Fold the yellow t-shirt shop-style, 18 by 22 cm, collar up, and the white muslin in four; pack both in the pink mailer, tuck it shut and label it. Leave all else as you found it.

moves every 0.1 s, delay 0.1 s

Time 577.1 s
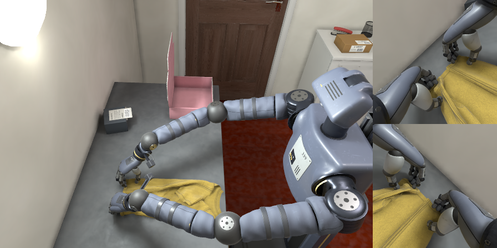C545 R439764421502599487405498470031t515525624i521570625m504571625r487569622l472570609e531706472 L439764391504599513592501461031t515475624i521430625m504429625r487431622l472430609e530704342

Rt501515496i500492498m500495499r500497500l500498500 L501501500t501486497i499507499m500505500r500502500l500502500
R502503501t501510497i500493499m500495499r500496500l500497500 L501501500t501491498i500506500m500504500r500503500l500503500
Rl500496500 L501502500t500494499i500505500m500504500r500504500l500504500
R502502500t500504499i500496499m500497500r500497500l500496500 L501501500t500495499i500505499m500504499r500504500l500504500
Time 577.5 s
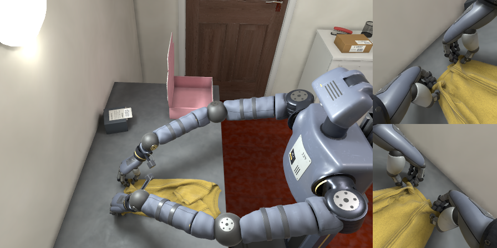C545 R440765421502599487405498470008t517540620i521561623m504565623r487565622l472567609e531707473 L440764391504599513592501461009t517460621i521438624m504434624r487435622l472433609e530705341

R502502500t500505499i499496499m500497500r500497500l500497500 L502501500t500494498i500505498m500505499r500504500l500504500
R502502501i499496499l500497500 Li500505498r500504500l500504500
Ri500495499m500497500r500497500 L501502499i500505499
R502503501t500506498l500498500 L501502499t501495499m500503500
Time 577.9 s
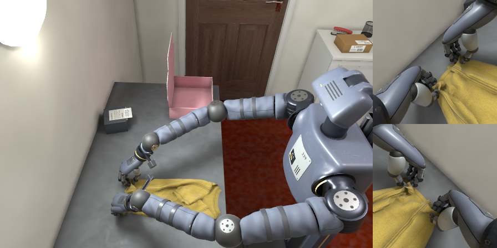C545 R440765421502599487405498470005t517541621i520560624m504563623r487562622l472563609e532707474 L440765391504599513592501461004t516458620i521441623m504438624r487440622l472438609e530705340

R502502501i500495499m500497500 L501502499r500501500
R502502501i500495499r500498500l500499500 L501502499t501494499i500506499m500503500r500501500l500501500
Rt500507498i500494499m500497500l500499500 L501502499m500504499r500502500l500502500
R501503501l500498500 L502502499t501493497i499507498r500502500
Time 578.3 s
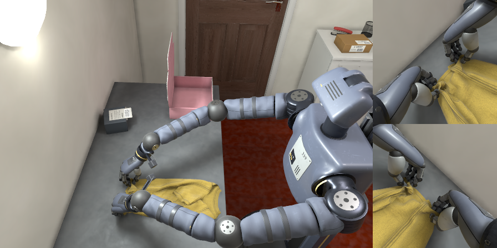C545 R441765421502599487405498470004t517541621i521560624m504561624r487559622l472561609e532707475 L441765391504599513592501461003t516458621i521441624m504439624r487441622l472440609e531705339

R502503501m500497500r500498499 Lt501492497i499508498m500504499r500503500l500502500
Rt500508497i499493498m500496500l500498500 L501503500
Rt500509497r500498500
L500502500t501491497i500508497m500504499l501501500
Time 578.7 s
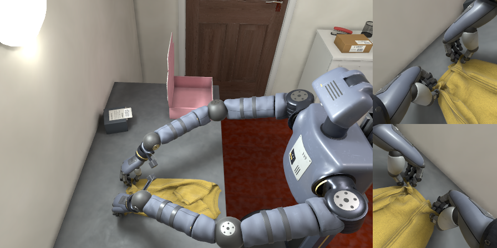C545 R442764421502599487405498470003t517541622i521559624m504560624r487557622l472559609e532707475 L441765391504599513592501461002t516458621i521442625m504441624r487445622l472442609e531705338

Ri500492498m500496499r500498500l500499500
Rt500510497 Lr500501500l500501500
Rt500510496l500499500 Lt501490496i499509497l500501500
Rt500511496i499491497m500496499r500498500l500498500 Ll500501500
hold
R500503501 Li500509497
R500499502 L500498500m500504499
R500495502 L499494499
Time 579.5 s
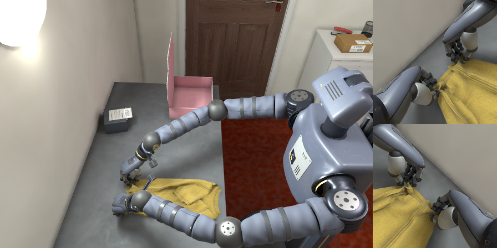C545 R442764421502599487405498470002t517541622i521559625m504559624r487555622l472556609e532707475 L441764391504599513592501461001t516457622i521442625m504442624r487446622l473444609e531705338

R500491502m501496499 L499490499r500501500l500501500
R500488501t500512496 L500487500i499509497
R501486501500500501500r500499500l500499500 L502486500500500501500
R502486500i500490497m500496498 L502486500500500502500
